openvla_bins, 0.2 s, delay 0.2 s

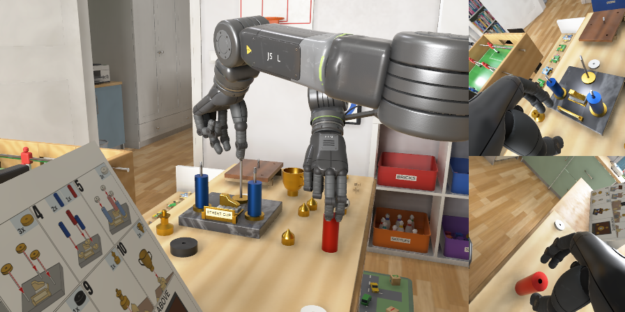R 183 96 791, 1 97 25, -19 25 -95, 46, tips 15 16 124, 24 77 125, 6 77 125, -10 40 66, -21 39 60. L -6 -14 790, 12 94 32, 53 21 -82, 44, tips 15 -17 124, 24 -77 125, 6 -76 126, -10 -40 66, -22 -39 59. Base. Camera 1125, 0 -97 -25

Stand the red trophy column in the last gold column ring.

128 131 129 128 128 129 123 128 128 128 128 128 128 128 128 128 128 128 128 128 128 128 128 128 128 128 128 128 119 128 128 128 128 128 128 128 128 128 128 128 128 128 128 128 128 128 128
